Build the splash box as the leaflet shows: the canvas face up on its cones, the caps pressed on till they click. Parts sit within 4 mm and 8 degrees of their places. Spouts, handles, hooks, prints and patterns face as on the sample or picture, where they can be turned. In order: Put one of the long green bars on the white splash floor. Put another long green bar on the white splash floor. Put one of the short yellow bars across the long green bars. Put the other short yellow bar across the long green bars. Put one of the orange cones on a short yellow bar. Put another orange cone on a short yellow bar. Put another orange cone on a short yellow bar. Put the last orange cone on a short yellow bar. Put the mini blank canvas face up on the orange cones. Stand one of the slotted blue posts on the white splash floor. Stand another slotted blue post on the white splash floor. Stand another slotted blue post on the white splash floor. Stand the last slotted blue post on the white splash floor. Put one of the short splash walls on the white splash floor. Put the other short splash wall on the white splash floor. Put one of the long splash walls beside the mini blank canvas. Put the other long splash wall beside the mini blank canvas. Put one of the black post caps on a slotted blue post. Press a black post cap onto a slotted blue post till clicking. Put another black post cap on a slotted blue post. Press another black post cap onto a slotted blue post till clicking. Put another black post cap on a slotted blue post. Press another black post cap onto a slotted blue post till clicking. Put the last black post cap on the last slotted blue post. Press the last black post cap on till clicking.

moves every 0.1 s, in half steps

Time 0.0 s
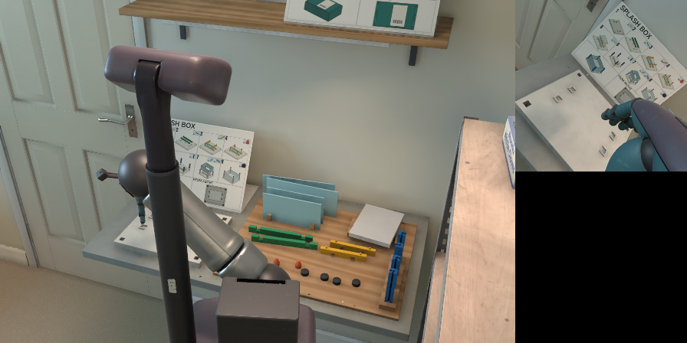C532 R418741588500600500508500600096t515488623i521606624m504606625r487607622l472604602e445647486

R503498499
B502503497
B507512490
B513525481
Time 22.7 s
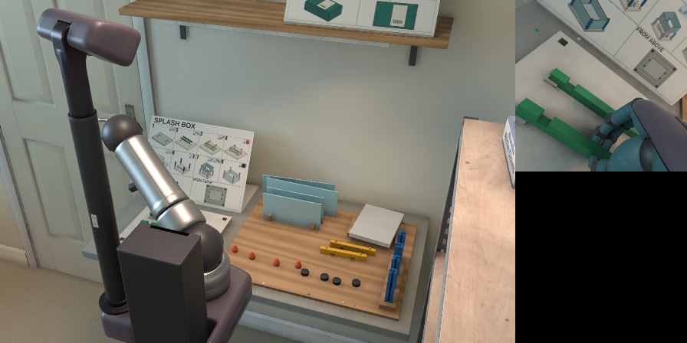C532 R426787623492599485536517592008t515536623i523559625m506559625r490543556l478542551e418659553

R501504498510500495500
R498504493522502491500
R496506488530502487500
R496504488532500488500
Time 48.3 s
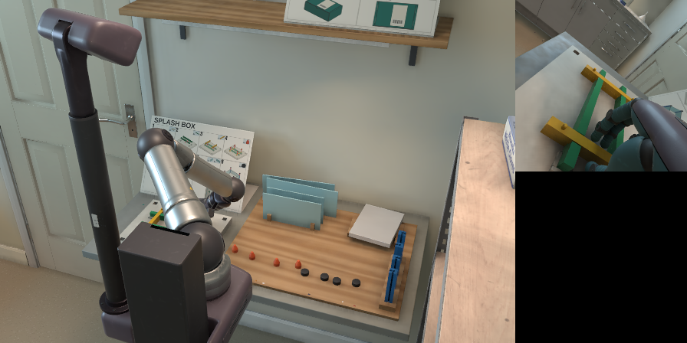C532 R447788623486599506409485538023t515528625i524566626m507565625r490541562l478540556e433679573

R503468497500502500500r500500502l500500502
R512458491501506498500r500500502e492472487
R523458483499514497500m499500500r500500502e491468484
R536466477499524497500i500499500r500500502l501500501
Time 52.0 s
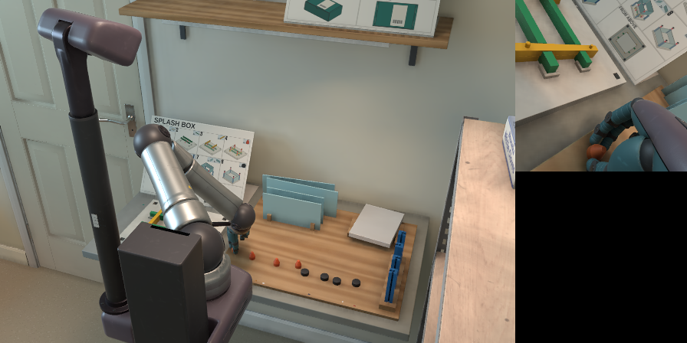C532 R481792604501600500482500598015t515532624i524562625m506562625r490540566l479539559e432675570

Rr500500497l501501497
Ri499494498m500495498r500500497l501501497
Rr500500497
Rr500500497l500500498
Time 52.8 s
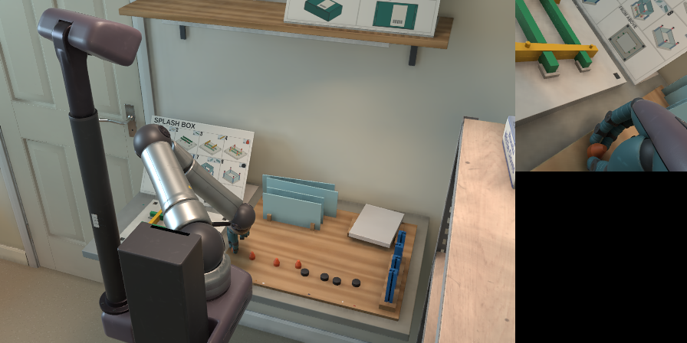C532 R481792604501600500482500598013t515534624i524561625m506562625r490541558l479541553e432675570

R498470499
R484452509500496500500r499501499l500501498
R463438525500490500500e481444463
R432438546500480500500e474440454
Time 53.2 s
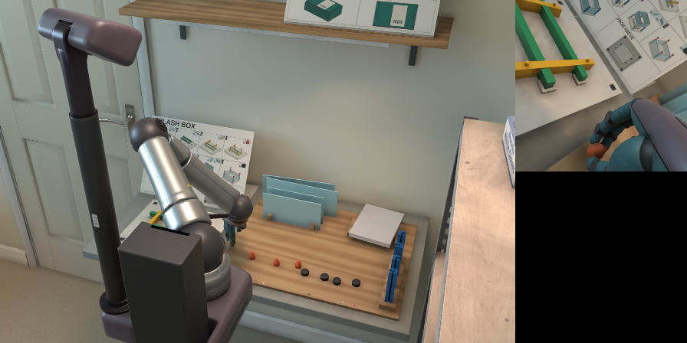C532 R479786605501600500481500598013t515534624i524561625m506562625r490541557l478542551e431669567

R401444566502470501500r500501499e470452455
R379458582502462501500e469466461
R367472592502456501500e471486475
R362482594502452501500e475504487
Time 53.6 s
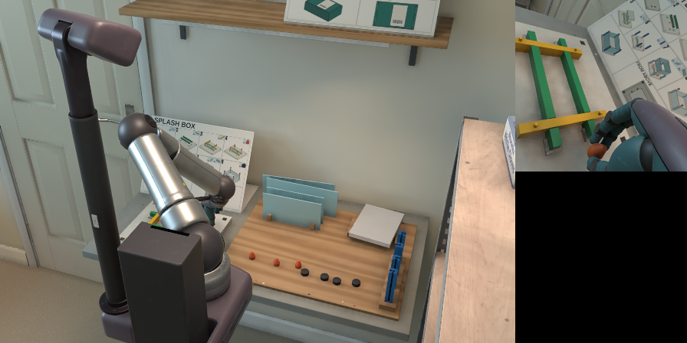C532 R461779618500600500462500592013t515534624i524561625m506562625r490542556l478542551e426662561

R361490596500452500500e479520499
R359494596501452503500e481534506
R359498596501454503500e484544514
R365500590502458501500e485554518
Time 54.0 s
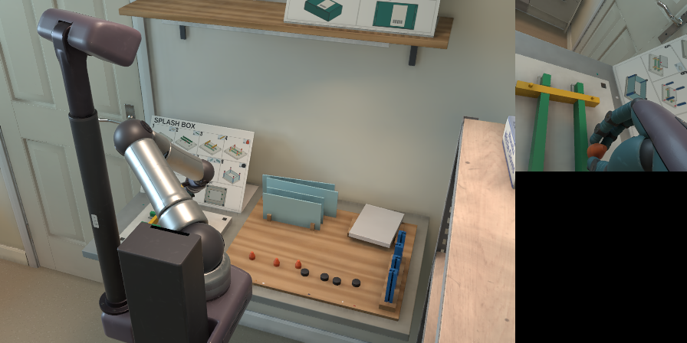C532 R434778637500600500435500576013t515534624i524561625m506562625r490542556l478542551e423667561

R376502583502464501500e488558521
R397506567502472501500
R424512551
R452512532502492501500
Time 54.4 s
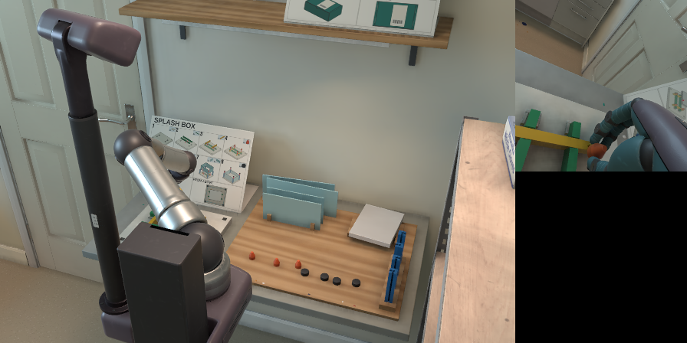C532 R418779648500600500424500566013t515534624i524561625m506562625r490542556l478542551e421676564

hold
hold
R498498499
R501498498
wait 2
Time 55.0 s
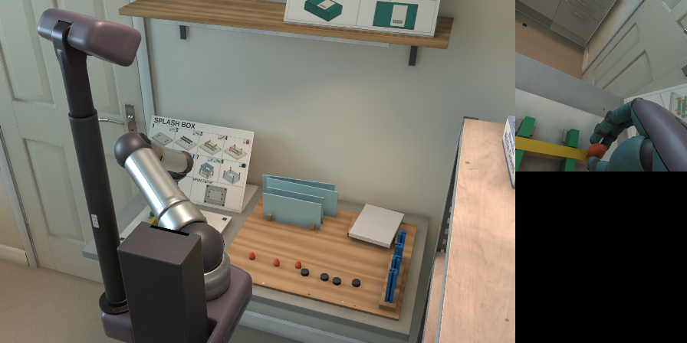C532 R415780650500600501424499565013t515534624i524561625m506562625r490542556l478542551e420678565

R501502496
R501508496499498502500
R501510496
R503510497
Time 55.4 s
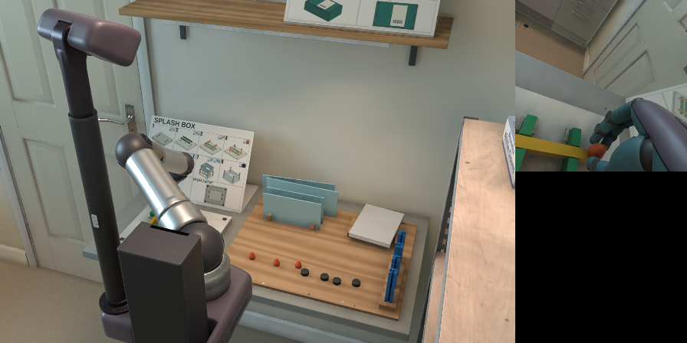C532 R415782650499600500423499564013t515534624i524561625m506562625r490542556l478542551e421679565

R501506498
R500504500
R499502497
hold
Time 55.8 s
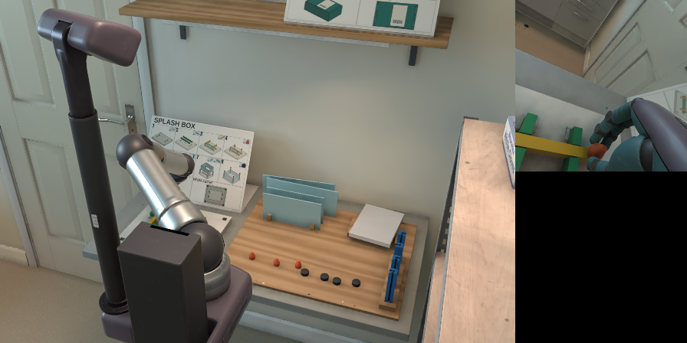C532 R415783650499600500423499564013t515534624i524561625m506562625r490542556l478542551e421680566

R502500494
R503500497
R503504497
R501508498
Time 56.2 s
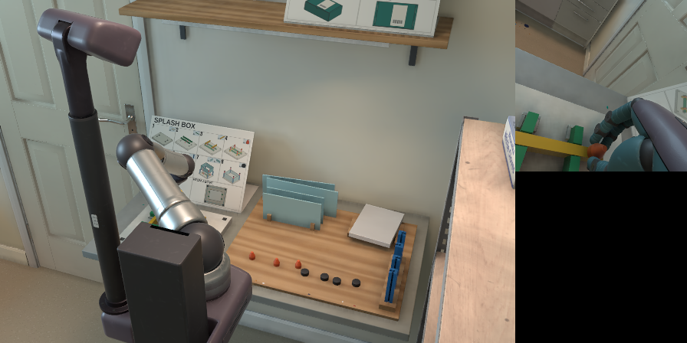C532 R415783650499600500423499564013t515534624i524561625m506562625r490542556l478542551e421680566

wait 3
Rt500508498i499496499m500496499r500501500
Rt500503500i500499500m500499500
Rt500499500i500501500m500501500r500499500
Rt500497500i500503500m500503500r500499500
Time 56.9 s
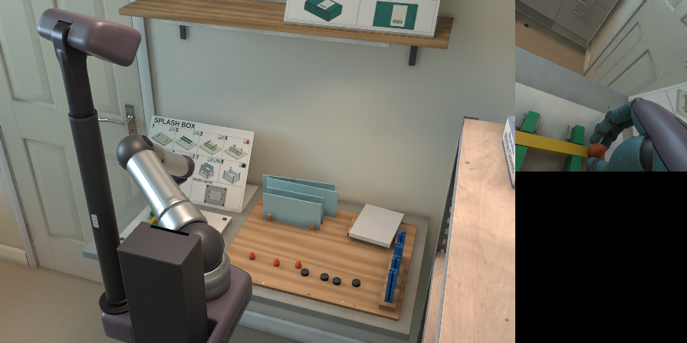C532 R415784650499600500423499564015t515533625i524562625m507563625r490543556l478542551e421680566

Rt500495500i500505500m500505500
Rt500492500i500507500m500508500r500499504l500498504
Rt500494500i500505500m500504500l500499503
Rr500499507l501498506
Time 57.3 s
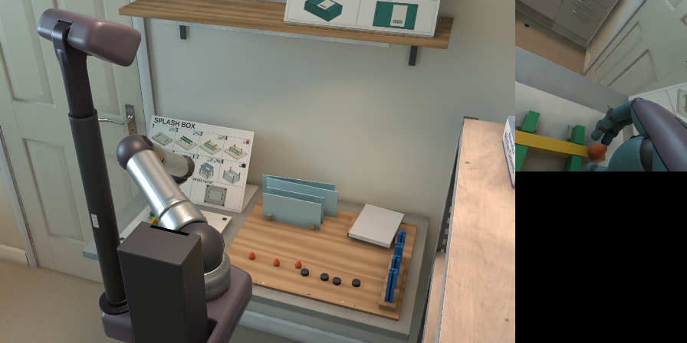C532 R415784650499600500423499564029t515526624i524569625m507570625r490541559l478540553e421680566

R501496498l501499503
R501480496r500500504l500500502
R503458497500502500500t500498500i500501500m500501500r500500502l500500502
R512428490500506500500r500500502
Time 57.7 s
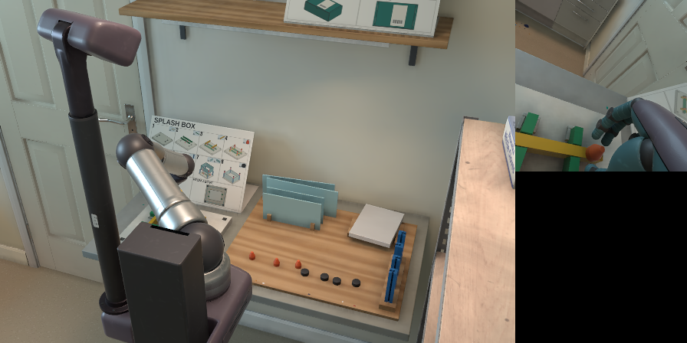C532 R415782650499600500423499564030t515524624i524569625m507569625r490540564l478540557e421679565

R526406482500510500500l501499503
R549404465500516500500l500500502
R574416448500520500500l500500501e500420458
R601444428500524500500
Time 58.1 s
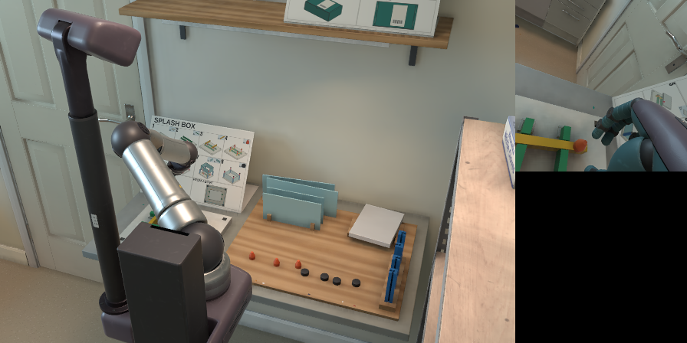C532 R420769647499600501427499569032t514523624i524570625m507570625r490540566l479539559e421666559

R622470416500530500500
R634496406498534499500
R639516404498536499500e523466489
R640528402498536499500e523482502
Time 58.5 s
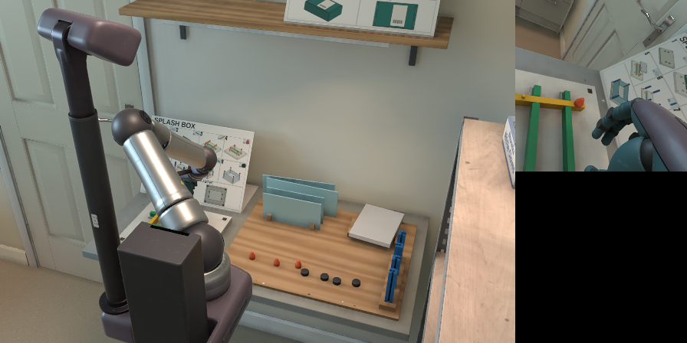C532 R443764631499600501443499582032t514523624i524570625m507570625r490540566l478539559e424656555

R640534402498538499500e523496513
R640536402499538497500e528504523
R637538403499538497500e533514531
R637540403500534500500e542524543
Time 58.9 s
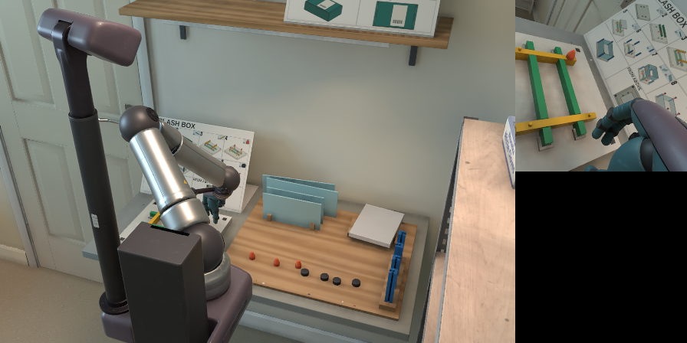C532 R466771615499600501462499593032t515523624i524570625m507570625r490540566l478539559e429656558

R637542405500532500500e549534552
R626542410500528500500e557542555
R611540421498522499500e559544553
R586536438498516499500e556544546
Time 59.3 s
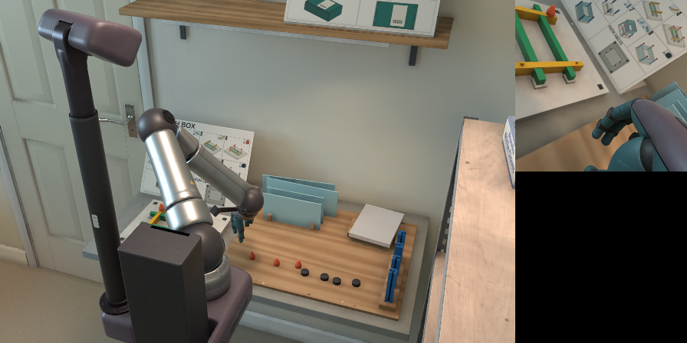C532 R488778600499600501478499598032t515523624i524570625m507570625r490540566l478539559e438662567

R562530457e542538537
R535520474500504500500
R516510486
hold
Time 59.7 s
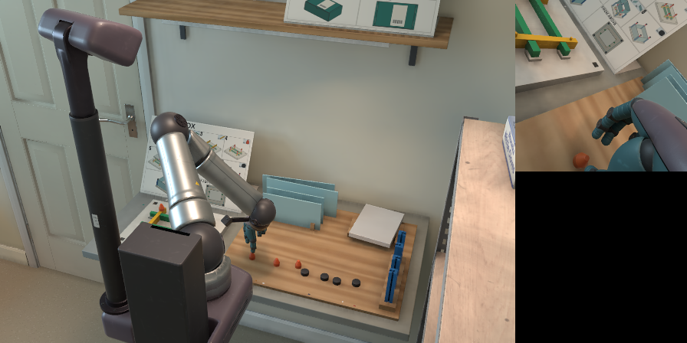C532 R496782595500600500482500598032t515523624i524570625m507570625r490540566l478539559e444667572

hold
hold
R501510498
R501522498
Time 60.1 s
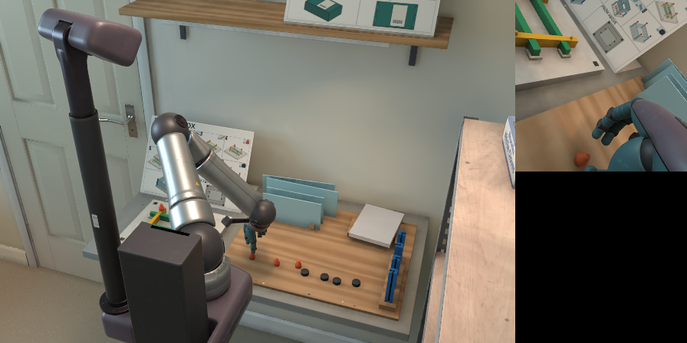C532 R496783595500600500482500598032t515523624i524570625m507570625r490540566l478539559e444668572

R501536498
R503544499501502498500
R503544499
R501538498
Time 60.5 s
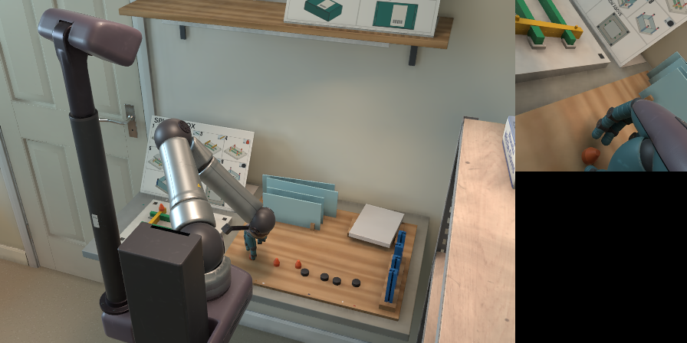C532 R496790595500600500483500599032t515523624i524570625m507570625r490540566l478539559e445673575

R501524498500500500500
hold
hold
Rt500506500i500494500m500495500
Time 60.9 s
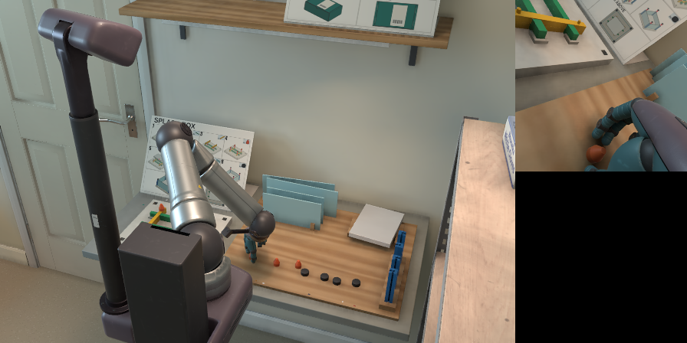C532 R496792595500600500483500599032t515523624i524570625m507570625r490540566l478539559e446676576

Rt500512500i500488500m500489500
Rt500512500i500488500m500489500
Rt501503499i499498499m500499499
Rt501506498i499498499m499499499r500500498l501500498
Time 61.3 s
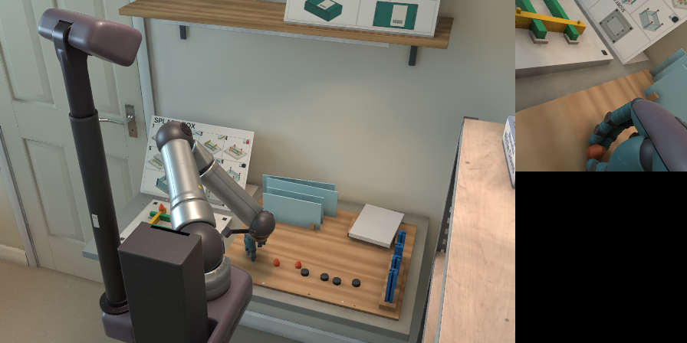C532 R496792595500600500483500599016t515531624i524561625m507563625r490540566l478539559e446676576

Rt502511496i499497498m499497498r500500497
Rt501510497l501500497
Ri499494498m500495498r500500497
Rr500500497l501500497
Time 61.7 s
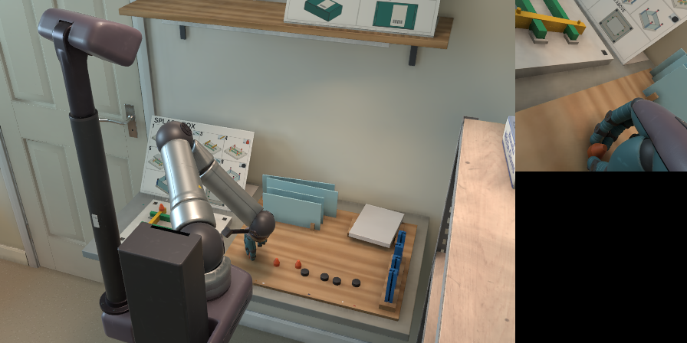C532 R496792595500600500483500599013t515534623i524561625m506562624r490540562l479539556e446676576

hold
Rt500508498r500500497l500500498
Rm500496499l500500498
hold
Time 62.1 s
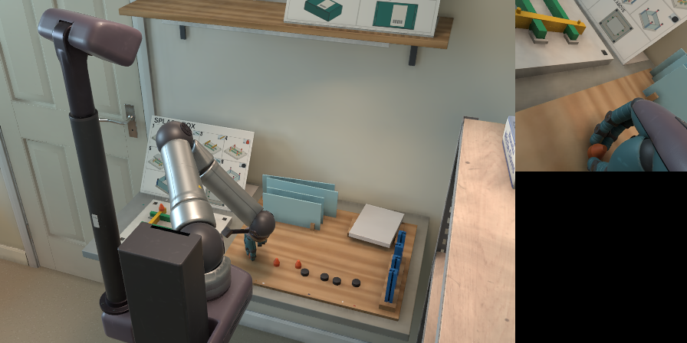C532 R496792595500600500483500599013t514533624i524561625m506562625r490540559l479539553e446676576

R501490498i499495499r500501498l500501498
R498472499e489480490
R482452504500494500500e477460477
R455438512500486500500r499501499l500501499e462444463
